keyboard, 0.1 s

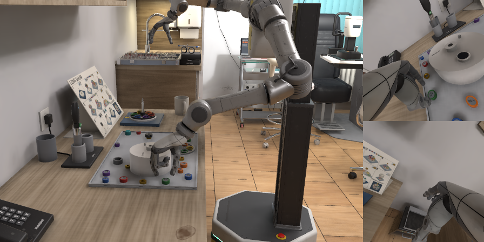R -118 195 2148, 0 100 0, -96 0 27, 104, tips 9 -10 133, 25 112 135, 7 113 135, -11 113 131. L -53 521 1107, -1 100 0, 99 1 11, 20, tips 14 -25 134, 16 -77 136, 6 -47 80, -11 -43 71. Base. Camera 574, 0 30 95, 100 -1 0

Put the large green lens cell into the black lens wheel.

-
